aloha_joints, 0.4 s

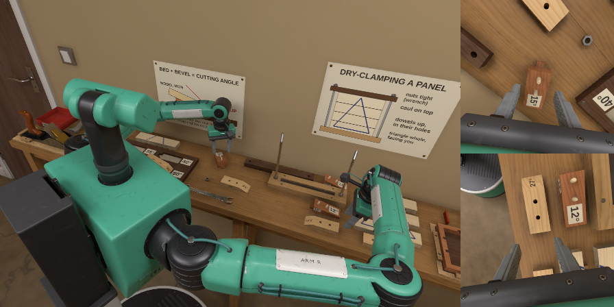R joints 95 60 -98 84 -74 86 -89, 620 -411 82, -9 22 -97, 93 37 0, 54. L joints 75 37 -71 100 80 -101 115, 595 167 79, 0 -1 -100, -82 58 -1, 54. Torso joints 598. Base. Camera -156 -550 885, 59 52 -62, 68 -74 2
[1.313, 0.645, -1.244, 1.747, 1.392, -1.761, 2.007, 0.49, 1.650, 1.044, -1.714, 1.461, -1.286, 1.492, -1.557, 0.49, 0.598, 0.000, 0.000, 0.000]

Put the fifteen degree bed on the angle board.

[1.313, 0.642, -1.245, 1.746, 1.387, -1.759, 2.006, 0.49, 1.621, 1.018, -1.693, 1.175, -1.298, 1.556, -1.808, 0.49, 0.598, 0.000, 0.000, 0.000]
